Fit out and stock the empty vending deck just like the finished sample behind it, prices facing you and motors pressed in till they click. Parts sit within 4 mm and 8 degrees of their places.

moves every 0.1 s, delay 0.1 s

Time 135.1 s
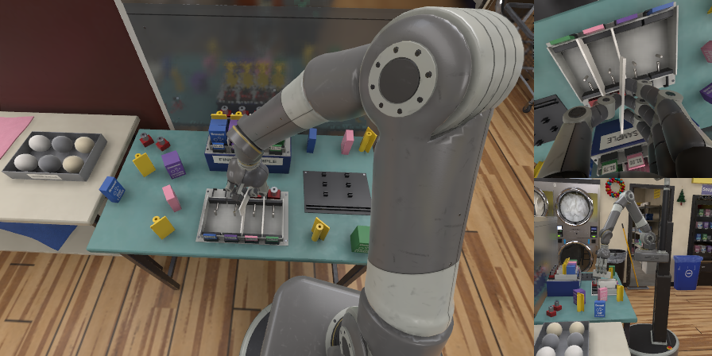C555 R485672354492599510406489532000t500487676i530508678m500509678r470510678e540532301 E515556

R464507484501484501500
R469509486501487501500
R479512490500491501500
R487515494500494500500
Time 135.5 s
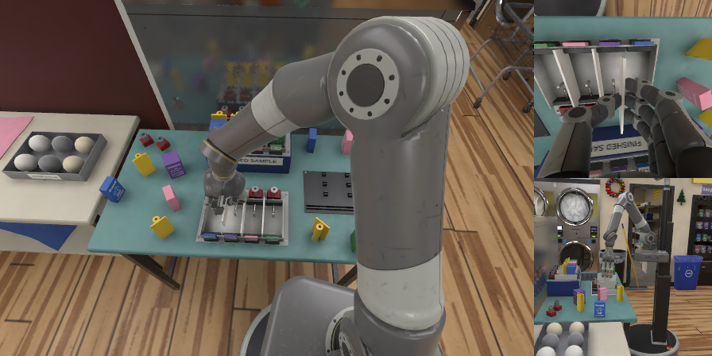C555 R471675347490599508401489511000t500487676i530509678m500509678r470510678e533535304 E515556

R495515498
R499513499
R500508499
R501503500
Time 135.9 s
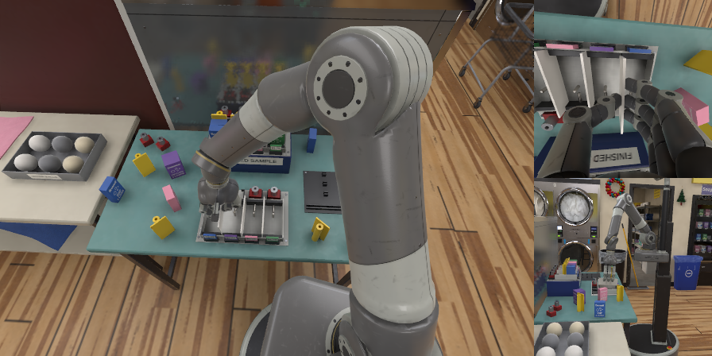C555 R465682345489599507401489504000t500487676i530509678m500509678r470510678e529538307 E515556

R501501500
hold
R500500500
hold
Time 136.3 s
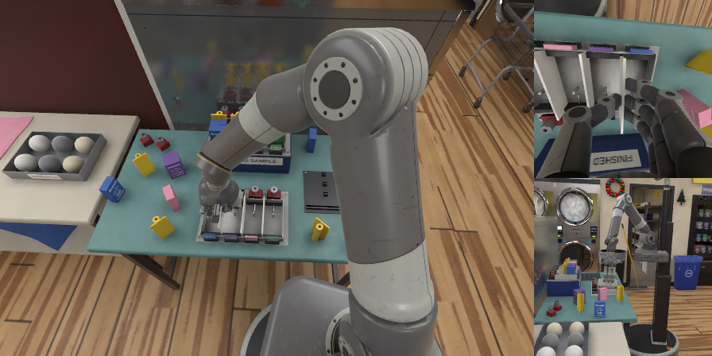C555 R465683345489599507401489504000t500487676i530509678m500509678r470510678e528539308 E515556

hold
R501501500500500501500
R502503499500501502500
R501505499
R500505500
